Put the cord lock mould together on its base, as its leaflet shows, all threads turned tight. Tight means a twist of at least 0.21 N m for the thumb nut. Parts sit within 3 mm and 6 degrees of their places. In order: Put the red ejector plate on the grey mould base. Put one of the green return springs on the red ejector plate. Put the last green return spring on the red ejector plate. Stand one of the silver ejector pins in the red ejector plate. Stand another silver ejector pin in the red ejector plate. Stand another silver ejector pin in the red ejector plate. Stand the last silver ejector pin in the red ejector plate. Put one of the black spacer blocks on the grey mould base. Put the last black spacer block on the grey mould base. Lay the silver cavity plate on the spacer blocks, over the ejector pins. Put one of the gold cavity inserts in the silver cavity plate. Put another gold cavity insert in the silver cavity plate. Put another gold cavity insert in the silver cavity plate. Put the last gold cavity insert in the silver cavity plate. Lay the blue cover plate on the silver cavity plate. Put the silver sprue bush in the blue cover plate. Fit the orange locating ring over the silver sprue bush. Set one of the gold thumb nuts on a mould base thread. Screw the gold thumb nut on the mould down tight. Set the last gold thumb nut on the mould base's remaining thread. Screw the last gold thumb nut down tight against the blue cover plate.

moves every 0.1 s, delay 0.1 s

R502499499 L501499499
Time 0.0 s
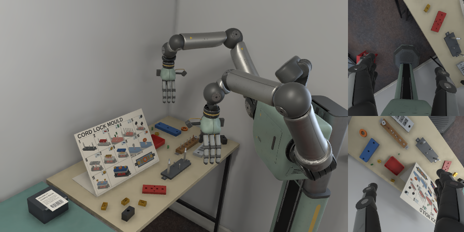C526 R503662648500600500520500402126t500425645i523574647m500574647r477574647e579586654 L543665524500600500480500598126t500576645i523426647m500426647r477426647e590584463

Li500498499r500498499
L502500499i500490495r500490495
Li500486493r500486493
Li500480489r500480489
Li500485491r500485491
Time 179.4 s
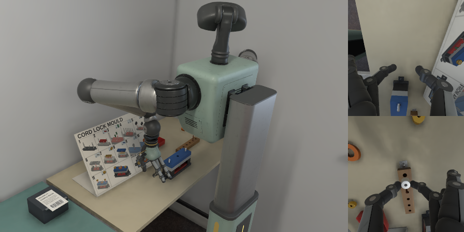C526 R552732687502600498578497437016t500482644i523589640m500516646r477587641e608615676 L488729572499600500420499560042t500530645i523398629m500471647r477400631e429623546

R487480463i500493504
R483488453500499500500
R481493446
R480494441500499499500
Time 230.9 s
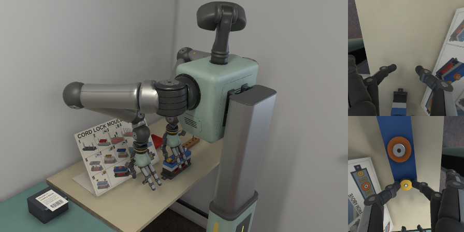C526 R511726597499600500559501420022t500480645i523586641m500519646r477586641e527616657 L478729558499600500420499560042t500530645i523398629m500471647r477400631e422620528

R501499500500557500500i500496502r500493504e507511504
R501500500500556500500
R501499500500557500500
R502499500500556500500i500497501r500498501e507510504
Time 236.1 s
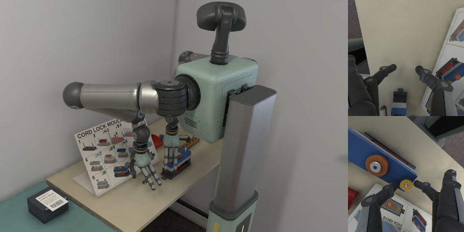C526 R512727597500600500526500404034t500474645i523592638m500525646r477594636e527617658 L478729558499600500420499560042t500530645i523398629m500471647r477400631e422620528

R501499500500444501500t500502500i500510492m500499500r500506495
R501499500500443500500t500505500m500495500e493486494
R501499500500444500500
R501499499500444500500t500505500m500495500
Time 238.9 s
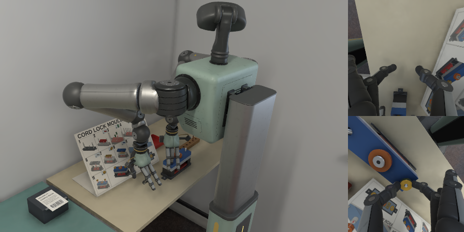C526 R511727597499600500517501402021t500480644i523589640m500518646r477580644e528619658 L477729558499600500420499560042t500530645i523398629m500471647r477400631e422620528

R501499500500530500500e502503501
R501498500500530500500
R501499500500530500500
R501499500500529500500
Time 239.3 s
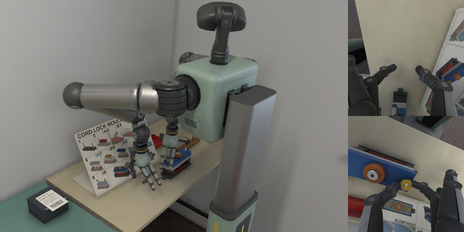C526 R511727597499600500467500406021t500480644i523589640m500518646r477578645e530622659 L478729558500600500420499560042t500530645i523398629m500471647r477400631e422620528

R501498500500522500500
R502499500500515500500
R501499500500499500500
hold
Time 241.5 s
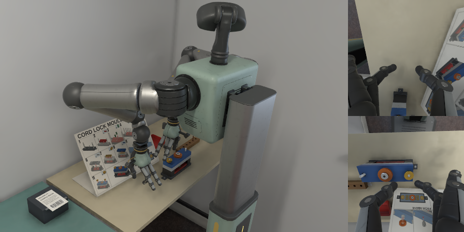C526 R514714602500600502441502419038t500471644i523595635m500527646r477600632e534609664 L478729558500600500420499560042t500530645i523398629m500471647r477400631e422620528

R525508540504519497500i500504496r500504496e532499523
R528511545505521497500i500506494r500502498e536501522
R529511546506521497500i500508493r500502498
R529512546506522497500r500503497
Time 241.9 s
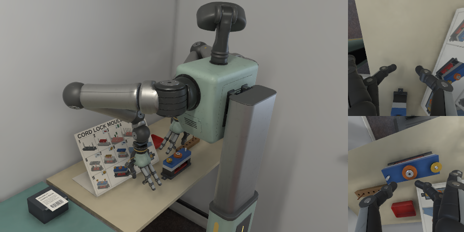C526 R524716617506600506423508437038t500471644i523596635m500527646r477601631e545609670 L478729558500600500420499560042t500530645i523398629m500471647r477400631e422620528

R529512545507522498500
R528511545507521499500i500503497
R528511545507521499500
R528511546508522499500i500502498
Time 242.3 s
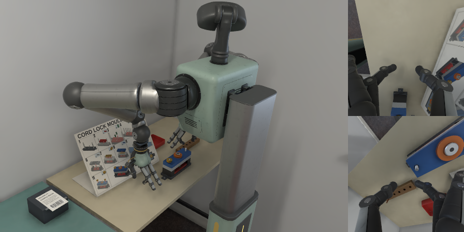C526 R537722637512599512407515467038t500471644i523602630m500527646r477600631e564610677 L478729558499600500420499560042t500530645i523398629m500471647r477400631e422620528

R528511546509522499500
R527511546509521500500
R528512546509521500500
R528511545509521500500
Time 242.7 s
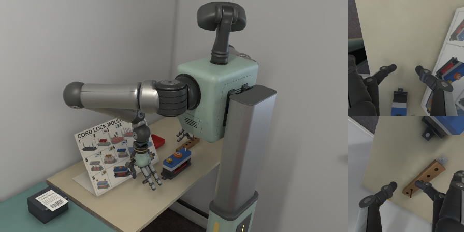C526 R550727658518597518402519501038t500471644i523601631m500527646r477600631e581612680 L478729558499600500420499560042t500530645i523398629m500471647r477400631e422620528

R528511544509520501500
R527511545510520501500e533512498
R528511546510520501500e527513496
R529511546511520502500e524512495
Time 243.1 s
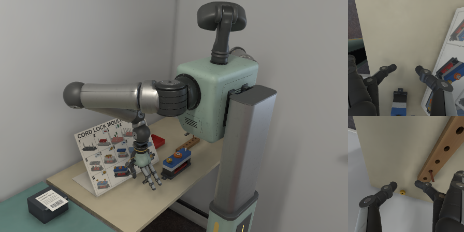C526 R562732678525594524407516534038t500471644i523601631m500527646r477600631e596615679 L478729558499600500420499560042t500530645i523398629m500471647r477400631e422620528

R526511545511520503500e520509496
R526511543511519503500
R523508538510517502500
R517505526507512502500
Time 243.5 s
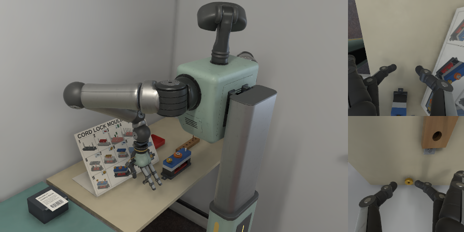C526 R576738698531590530422506562039t500471644i523601631m500527646r477600631e605619677 L478729558499600500420499560042t500530645i523398629m500471647r477400631e422620528

R509503515505506501500
R504501507503503501500
R502500503
R502499500
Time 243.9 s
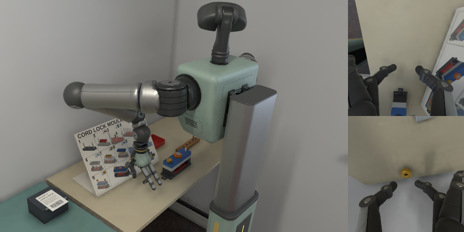C526 R581740707533588533431500572039t500471644i523601631m500527646r477600631e606621676 L478729558499600500420499560042t500530645i523398629m500471647r477400631e422620528

R501499499
hold
hold
hold
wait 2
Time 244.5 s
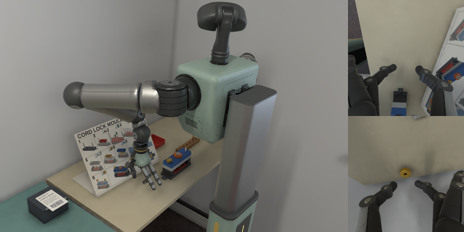C526 R581740707533588533431499572039t500471644i523601631m500527646r477600631e606621676 L478729558499600500420499560042t500530645i523398629m500471647r477400631e422620528

R500498498
hold
R499498498
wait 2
R500508499
R500517500501500500500t500501500i500502498m500499500r500502498
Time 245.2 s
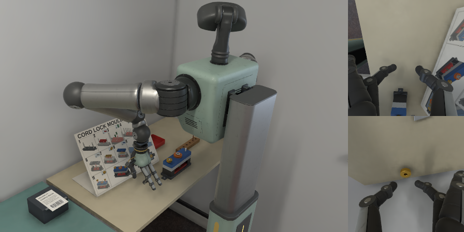C526 R581740707533588533431499572039t500471644i523601631m500527646r477600631e606621676 L478729558499600500420499560042t500530645i523398629m500471647r477400631e422620528

R500518499t500504500m500495500
R499514499t500508500m500492500
R500508499t500509500i500502498m500495500
Rt500504500m500495500r500503497
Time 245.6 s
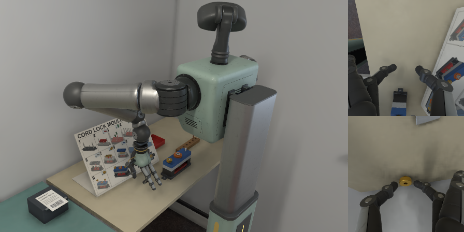C526 R581748707533588533431499572029t500475644i523601631m500522647r477599632e602625676 L478729558499600500420499560042t500530645i523398629m500471647r477400631e422620528

Rt500504500m500496500
Rt500501500i500502498m500495499
Rt500505498i500499500m500490496r500501499
Rt500509497i500496503m500484494r500497502
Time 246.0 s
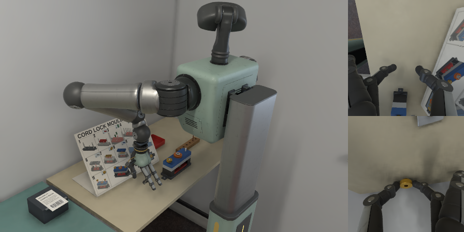C526 R581748707533588533431499572024t500478645i523600632m500520647r477599632e602625676 L478729558499600500420499560042t500530645i523398629m500471647r477400631e422620528

R500497499i500494505r500495504
R500490499t500510497i500495504r500494504
R500481498500500499500i500497502r500496503e503491501
R499472495498496497500t500511497i500497502e505484502
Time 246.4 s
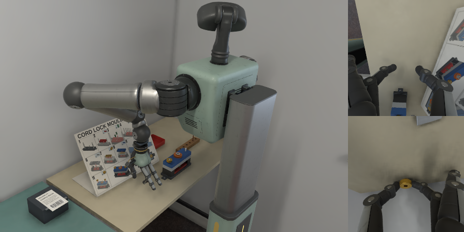C526 R581746707533588533431499572022t500478644i523592638m500518646r477592638e603624676 L478729558499600500420499560042t500530645i523398629m500471647r477400631e422620528

R498468491496490496500
R498476486492482493500i500497502r500500499
R498486481489474489500
R496492476486467486500
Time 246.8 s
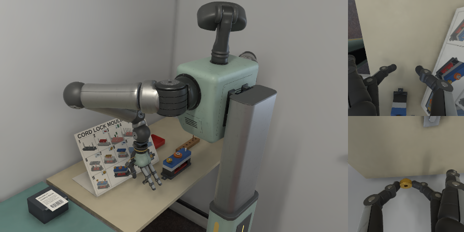C526 R580735704533588533421508560022t500479645i523589640m500519646r477589640e607618676 L478729558499600500420499560042t500530645i523398629m500471647r477400631e422620528

R495494473484463485500
R495493471483461485500e487496503
R496493471483461485500e484496503
R496493471483461485500e484497503
